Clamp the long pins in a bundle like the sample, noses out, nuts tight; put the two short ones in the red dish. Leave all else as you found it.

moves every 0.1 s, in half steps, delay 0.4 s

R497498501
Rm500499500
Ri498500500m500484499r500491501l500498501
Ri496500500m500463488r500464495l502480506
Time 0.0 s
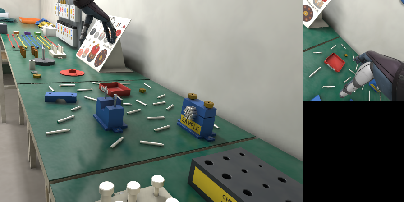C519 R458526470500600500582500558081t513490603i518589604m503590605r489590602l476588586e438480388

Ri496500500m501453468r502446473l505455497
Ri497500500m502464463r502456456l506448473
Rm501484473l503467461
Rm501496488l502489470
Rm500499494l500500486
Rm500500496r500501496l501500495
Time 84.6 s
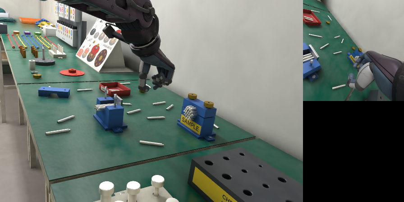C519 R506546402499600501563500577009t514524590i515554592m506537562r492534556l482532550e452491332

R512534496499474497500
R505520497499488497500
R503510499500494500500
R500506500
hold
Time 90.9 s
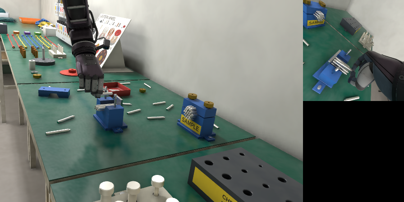C519 R469559420503600502549500413000t514530590i516544591m506538553r491536547l482535543e449473389

R505520504500502500500t503508496i502490492
R505524504500504500500t502505498i501492494
R505520504500504500500t502503499i501494496
R503512503t501502500i500495497
R501506503i499497498m500500501r500500501
Rt500502499i500498498m500499502l500500501
R498502499t500502499m500499503r500499502l501499502
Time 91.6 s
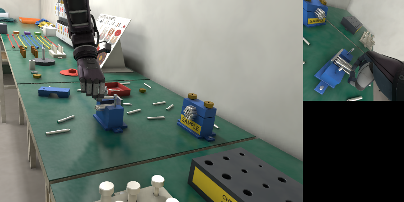C519 R469562421503600502548500412000t515529590i517544591m506538553r491536547l482535543e450476390

Ri500499499m500499503r500499503l501499502
Rt500501500m499500503r500499503l501499503
Rm499500503r500500503
Rr500500502
Ri500499500m500500502r500500502l500500501
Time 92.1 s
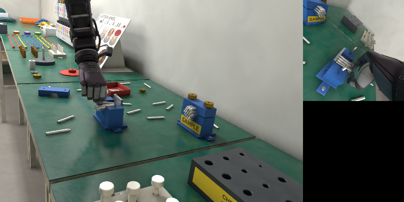C519 R470564421503600502547500412000t515528591i516544591m506537554r491535548l482535544e451477391

R499500502t500501500m500500501r500499500
Rt500500499i500500499m500500499r500500499l500500499
R499502502t500498500i500502500l500500499
Rt500495500i500504500
R496492499t500494500i499510500m500500501r500500501l500500501
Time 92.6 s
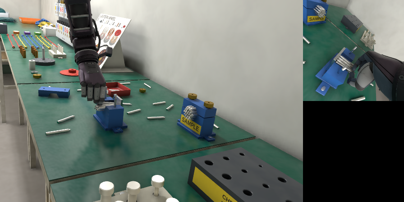C519 R470564421503600502547500412000t515528591i516544591m505537558r491535552l482534547e451477391

R491476497t500497500i499510500m500500502r500500502l501499502
R488456498500490500500r500499503l501499502
R492440506500472500500t500501500i499502500m500500504l501499502
R504440520500450500500r500500502
R520454536497430501500l500500501e501488466
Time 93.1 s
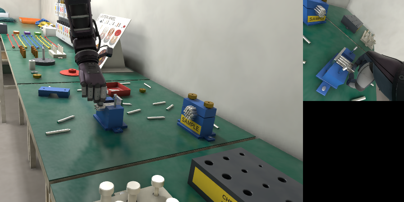C519 R470564421503600502547500412006t515524591i516549591m505537557r492534551l482534546e451477391

R532470549497418501500r500500501l500500501e512508464
R538484551500416500500r500500501e510504472
R536492550500416500500e506500475
R532496549500414500500e513512467
R533500547500412500500e526532454
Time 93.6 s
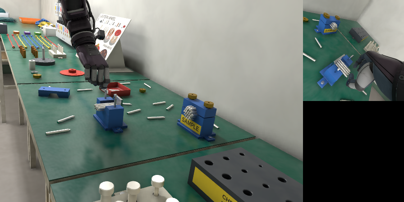C519 R470552424502600502572500431010t515524591i514555591m505536562r492534555l482532549e448470385

R533500545500412500500e532548448
R532500544500414500500
R531502546500414500500
R528500549501414498500
R525500553501414498500
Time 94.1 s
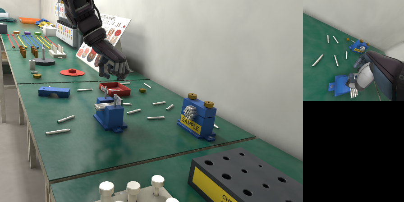C519 R479550436500600501600500498010t515524591i514555591m505536562r492534555l482532550e452473376

R518504554500414500500
R507512555500414500500
R503524554503416499500
R506540546503416499500
R509550537501426498500
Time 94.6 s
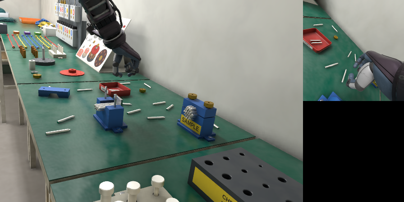C519 R486550448500600500575501566010t515524591i514555591m505536562r492534555l482532550e458483369

R511552529501436498500
R508542522501454498500
R504530512501472498500
R500520506499486497500
R499512502
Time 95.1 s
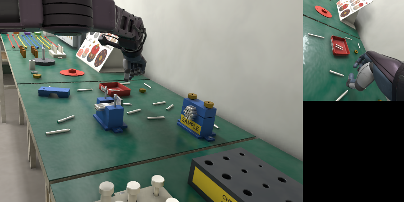C519 R489557460499600500515500599010t515524591i514555591m505536562r492534555l482532550e463505376

R499506502
hold
R499500502500498500500
hold
hold
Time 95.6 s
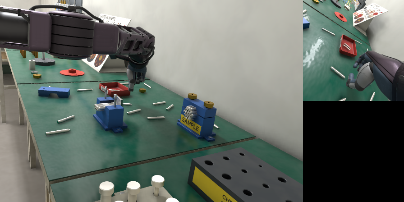C519 R490564463500600500491500600010t515524591i514555591m505536562r492534555l482532550e462515383

hold
R498518499e499504502
R498538499e497514501
R498552499
R497554501
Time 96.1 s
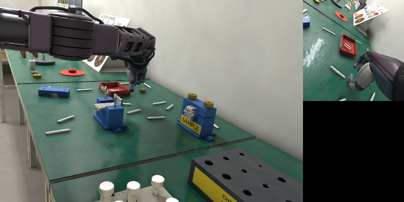C519 R490565463500600500490500600010t515524591i514555591m505536562r492534555l482532550e462516383

R499544502
R497534501
R497518501
hold
hold
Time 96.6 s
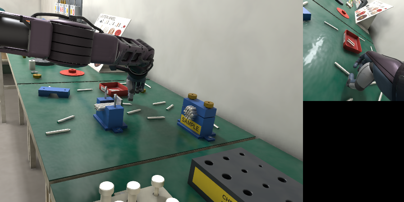C519 R490574463500600500490500600010t515524591i514555591m505536562r492534555l482532550e461520384

Rt500505500i501496501
hold
Ri501496501
Ri500495500
Ri500495500
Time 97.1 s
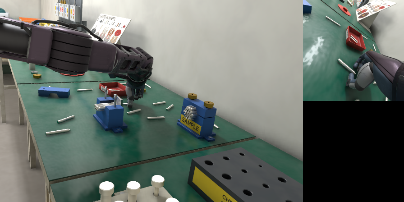C519 R490578463500600500490500600010t515524591i515555591m505536562r492534555l482532550e460523385

Rt500501500i500495500
Rt500496500i501495500
Ri501495500
Ri501495500
Rt500504498i500497498
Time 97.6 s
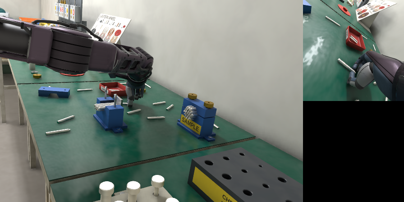C519 R490578463500600500490500600001t515529591i515549592m505537562r492534555l482532550e460523385

Rt501514494i501491494m500500498r500500498l500501498
Rt502520489i503486488m500500497l501500498
R498496499t502519489i503485487r500500497l501500498
R498484499t503519490i503483487m500500497l501500498
R498466499501502498500r500500498
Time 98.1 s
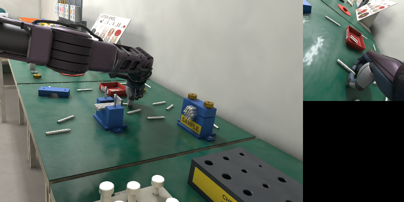C519 R490578463500600500490500600001t515527590i516544591m505537562r492534555l482532550e460523385

R495438496500508500500i504482486m500500497r500500498l500500498
R492416491498518499500i504482485r500500498l500500498
R489404482491540501500
R486404474487562502500m500500498r500500498l500500498
R485414470484574505500e489380477
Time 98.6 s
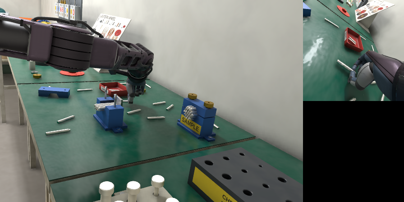C519 R490574462500600500491500600000t514530590i516544592m505537558r492534552l483533547e461521384

R486424468482580509500
R484434465484582511500i504482484m500501498r500501498l500501499
R485438463485584512500
R483446456489584513500e469420498
R481456451492584510500
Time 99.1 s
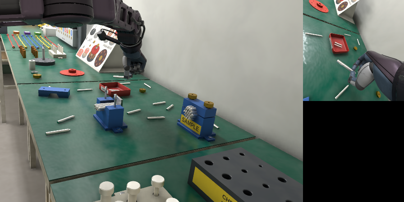C519 R488552456497600491535510593000t514530590i516544592m505537555r492534549l482533544e462499376

R476466446496584507500
R475474441499584504500r499501499l500501500
R474486439502584501500e466444482
R473496436502584494500
R470506437499584489500
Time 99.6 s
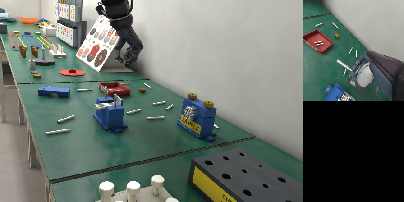C519 R483539445479597490586523546000t514530590i516544592m505538553r492535548l482534543e455477375

R470516437498584487500
R471530442495582484500
R472542446491582482500e480482548
R474556453489580484500e492502563
R479564461488574485500e519532551
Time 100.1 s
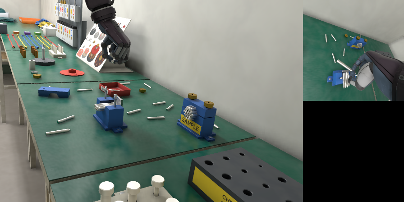C519 R477537430482598507596519478000t514530590i516544592m505538553r491535547l482535543e446464371

R486568468489562490500e541560529
R492562474492550493500e546564515
R496546486495530496500e530548510
R501528496498514499500
R502516501
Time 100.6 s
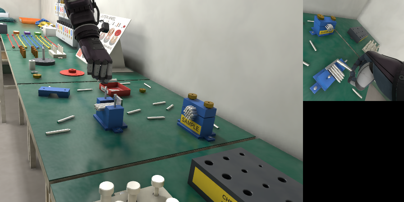C519 R472550417501600505562503422000t514530590i516544592m505538553r491535547l482535543e444462381

R501508503500502500500
R499504502
R499502502
hold
hold
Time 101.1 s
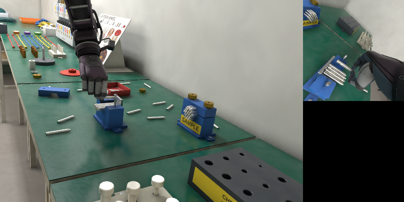C519 R472559414503600502546500411000t514530590i516544592m505538553r491535547l482535543e451473383

hold
R501508503t502513493i503485487m500500499r500501500l500500499
R505518504500502500500t501508497i502489492
R506522506t501505498i501492493
R504520506t501503499i501494495
R503514503t501502499i500495496
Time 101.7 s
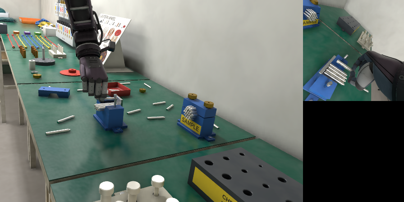C519 R472559414503600502546500411000t514530590i516544592m505538553r491535547l482535543e451473384

Rt501502500i499496498m500500501l501500501
R499504502t501502500i500497498m500500502r500499501l501500502
Rt501502500i501498499m500499503r500499502
Ri500499499m500499504r500499503l500499503
Rt500502499r500499503
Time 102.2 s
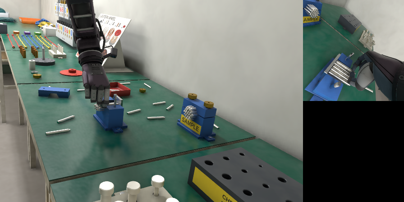C519 R474564415503600502545500411000t514528590i516544591m505538552r491536547l481535542e452477385

Rt500501499m500500503l500499502
Ri500499499m500500503r500499502l501500502
Rl501500502
Rm500500501l500500501e506506496
R500500500t500500501i500500501m500500498r500501499l499500499
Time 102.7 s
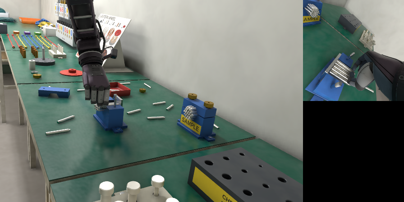C519 R474564415503600502545500411000t515528591i516545591m505536556r491535551l482534546e453477386

R500502500t500498500i500502500m500500498
Rt500496500i499504500l500500499
R494492498t500492501i499510500m500500501r500500501l501500500
R487478496t500492501m500500502r500499502l501499502
R482472492500490500500t500498500m500499503r500499503
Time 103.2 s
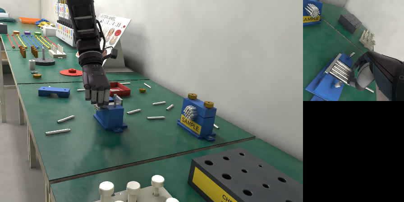C519 R474564415503600502545500411001t514528591i516545592m505536558r491535551l481534547e453478385

R479476489503470503500t500502499m500500504l501499502e480460478
R479484487506448506500t500504499r500500502e477454467
R481490487509432510500l500500501e484462446
R485494489511420512500r500500501l500500501e497480421
R487498489509418516500e510508400
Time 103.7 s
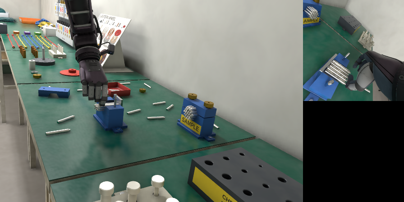C519 R472561414503600502549500413012t514521591i515555592m505536559r492534553l482533548e452475383

R488500492508416515500e510518400
R489502494503416516500
R489502496502416513500
R487502496500416513500e500528424
R487502496499416510500e500530430
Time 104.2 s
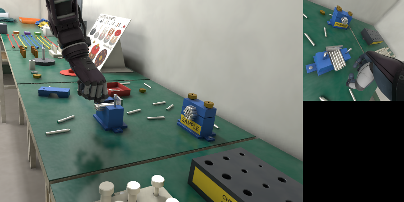C519 R467559411489599508590513459009t514524591i515555592m505536562r492534555l482532550e450469368

R489502496496416507500e498526444
R489504496497416503500e499534447
R486504497498414499500
R485504495503414497500
R485502495506414494500
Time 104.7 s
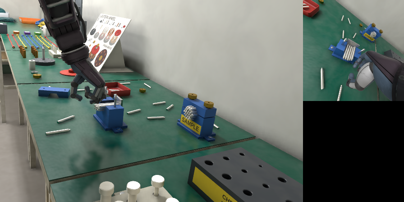C519 R464560409477597495593523529009t514524590i515555592m505536562r492534555l482532550e451475348

R485502495508414494500e494538449
R485504493511416493500
R484506490515416494500
R484506490516416495500
R484504490517418499500
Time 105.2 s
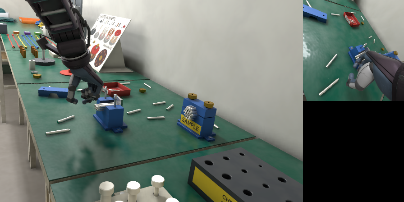C519 R461561407488598483550521584009t514524590i515555592m505536562r492534555l482532550e450481337

R484506490516420501500
R486506491514426503500
R487508494510438501500
R489508494508454503500
R491508497504472501500
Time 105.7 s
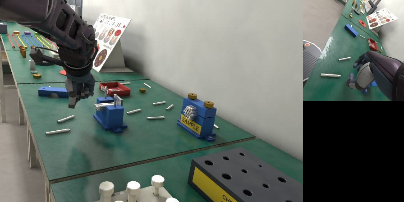C519 R458562405500600492483508598009t514524590i515555592m505536562r492534555l482532550e449494326

R494506498500486500500
R496506501
R497504501500498500500
Re500494500
hold
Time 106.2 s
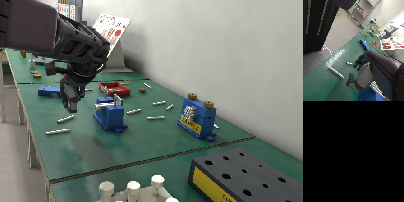C519 R456564403500600500445500583009t514524590i515555592m505536562r492534555l482532550e450505325

hold
hold
R499518502
R499538502
R499552502500498500500
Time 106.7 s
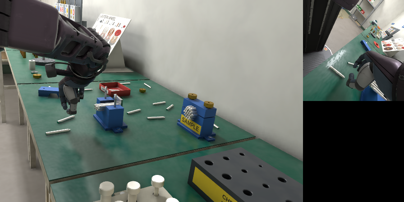C519 R455565403500600500443500583009t514524590i515555592m505536562r492534555l482532550e450504325

R499554502
R499548502
R499536502
R499518502
hold
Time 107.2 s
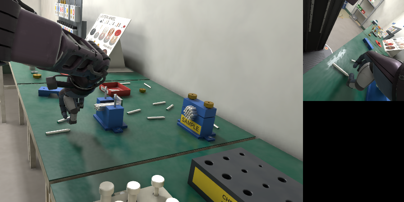C519 R456572403500600500443500582009t514524590i515555592m505536562r492534555l482532550e451508326

hold
Rt500504500i500496500
hold
Ri500495500
Rt500502500i500496501
Ri500496501
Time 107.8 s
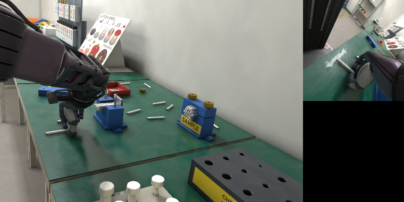C519 R456578403500600500443500582009t514524590i515555591m505536562r492534555l482532550e452512327

Rt500497500i501495500
Ri501495500
Ri501495500
Ri500495500
Rt501509497i501494496m500500499l500501500
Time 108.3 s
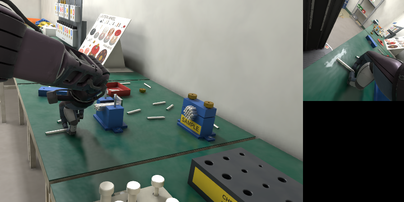C519 R456578403500600500443500582002t515528591i515550592m505536562r492534555l482532550e452512327

Rt502517492i503488491m500500498r500500498l500501498
Rt503522488i504485487m500500497l501500498
R499492502i504484487r500500498l501500498
R499476502i504483486m500500497r500500498l501501498
R499458504498512499500r500500498l501500498e493466489
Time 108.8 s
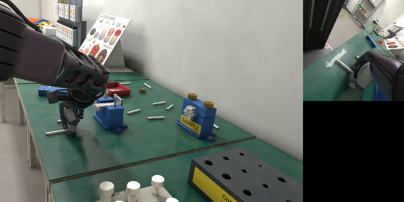C519 R456578403500600500443500582001t515526590i516543591m505536562r492534555l482532550e452512327

R499444504497532497500m500500497r500500498l500500498e487448487
R502438507491552497500i504482485r500500498l500500498
R502436507487570496500
R503440509484580497500m500500498r500500498l500501498
R503444509484584499500e482404517
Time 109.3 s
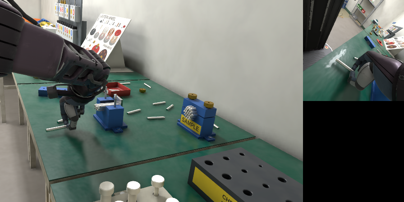C519 R456574403500600500445500583000t515530590i516544591m506536558r492534552l483533546e451510326

R503448509482584502500e484408528
R504452508484586505500m500501499r500501498l500501499e485418533
R506454506487588506500e485430533
R506454506489588507500e484438535
R506456506494588506500e482444534
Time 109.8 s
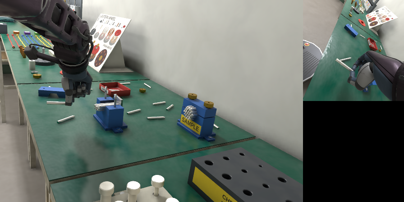C519 R457559404500599488500512599000t515530590i516544592m506536554r492534549l482534544e447490326

R504456506496588505500t502518489m500501499r500501500e480446533
R506456506499588502500e480448533
R506456506502586501500e479450537
R509460510503586497500e478450545
R515464513503586492500
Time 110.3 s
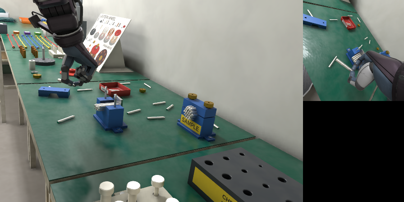C519 R458548405484597484565523572000t515530590i516544592m506537553r492535547l482535543e443472334

R517482518500586487500
R520504522499586485500
R518528521497586484500e507482612
R514542520495586484500e509496619
R511548516491584482500e512512620
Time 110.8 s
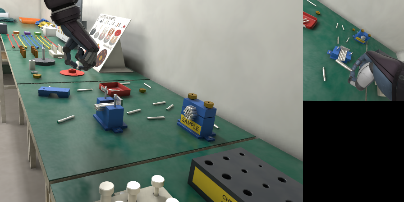C519 R460538407478598500597522508000t514530590i516544592m506538553r492536547l482535543e438459345

R512552515491582484500e522532611
R516552516491572489500e538552582
R520552517492558493500e550570551
R518544515495540496500e545566528
R514532509e527542515
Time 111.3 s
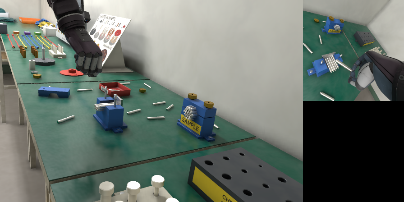C519 R465544412495600507579508439000t514530590i516544592m506538553r492536547l482535543e439457371

R508520507e513522506
R505510504501500498500
R503506503
Rt504517490
hold
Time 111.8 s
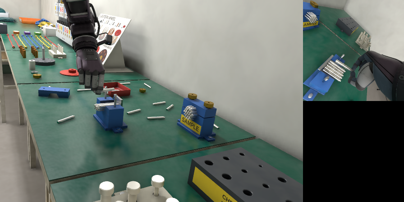C519 R470556415503600501546500411000t514530590i516544592m506538553r492536547l482535543e449470384

hold
R501508503t503516492i504483486r499501499
R505518504t503511495i503487490
R507524504500502500500t502507498i502490493
R505520504t502504499i502493495
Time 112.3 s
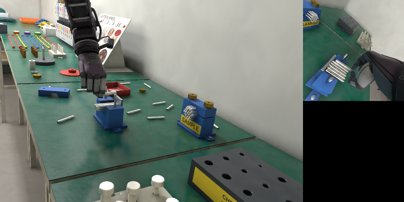C519 R471557416503600502546500411000t514530590i516544592m506538553r492536547l482535543e449472385

R503514503t501503499i501494495
R499508502t501502499i501496496
Rt501501499i501497497m500499501r500499501l500500501
R499502502i501498499m500499502r500499502l500499502
Rt500502500i500498499m500499503r500499503
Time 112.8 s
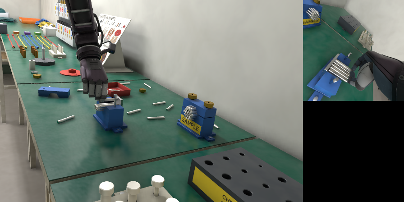C519 R472561416503600502545500411000t515529590i516544592m506538553r491536547l482535543e451475387

Rt500502500m500499504r500499503l501499502
Ri500499499l501499502
Rm500500503r500499502l501499502
Rt500501499r500500502l500500502
Ri500499500m500500501r500500501l500500501e506506496
